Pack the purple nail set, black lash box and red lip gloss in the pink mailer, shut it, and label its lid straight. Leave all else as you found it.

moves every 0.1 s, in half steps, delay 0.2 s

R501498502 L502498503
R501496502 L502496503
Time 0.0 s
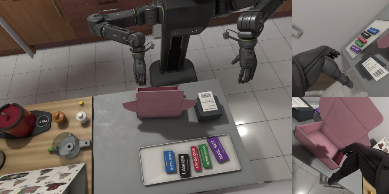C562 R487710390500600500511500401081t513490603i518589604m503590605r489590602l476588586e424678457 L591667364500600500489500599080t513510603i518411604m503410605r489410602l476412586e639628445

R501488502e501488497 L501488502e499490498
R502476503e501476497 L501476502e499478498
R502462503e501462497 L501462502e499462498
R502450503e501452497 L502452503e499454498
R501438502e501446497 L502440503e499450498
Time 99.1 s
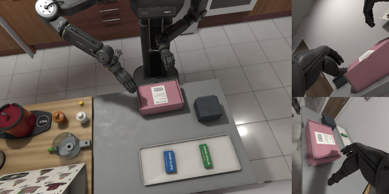C562 R469706374503600493578493438081t512489603i518589604m504589605r489590602l476588585e390630422 L521718408518556419490583555016t512475605i518446605m504446606r490446602l477444592e571698501

hold
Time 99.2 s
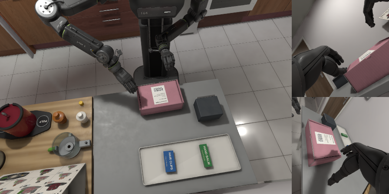C562 R469706374503600493578493438081t512489603i518589604m504589605r489590602l476588585e390630422 L521718408518556419490583555016t512475605i518446605m504446606r490446602l477444592e571698501

hold
hold
L501498502
done
